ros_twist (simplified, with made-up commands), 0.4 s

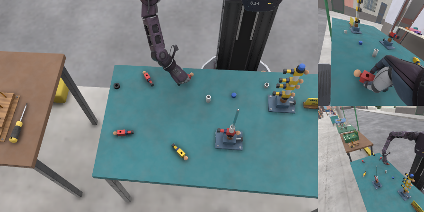R 286 -311 43, -25 29 -92, 77 64 0, 8, tips 12 24 104, 13 52 105, 6 36 57, -8 34 51, -18 33 46. Base. Camera 1122 -274 1394, -45 -11 -89, -7 99 -8

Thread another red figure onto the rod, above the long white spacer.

twist: {linear: {x: 0.144, y: 0.060, z: 0.169}, angular: {x: 0.01, y: 0.01, z: -0.09}}
gripper: {position: 0.000}
thumb: {thumb_x: 0.000, thumb_y: -0.010, thumb_z: 0.005}
index: {index_x: -0.001, index_y: 0.008, index_z: 0.005}
middle: {middle_x: 0.000, middle_y: 0.000, middle_z: -0.004}
ring: {ring_x: 0.000, ring_y: 0.002, ring_z: -0.006}
little: {little_x: 0.000, little_y: 0.003, little_z: -0.006}
cmd_vel: {linear: {x: 0.000, y: 0.000}, angular: {z: 0.000}}
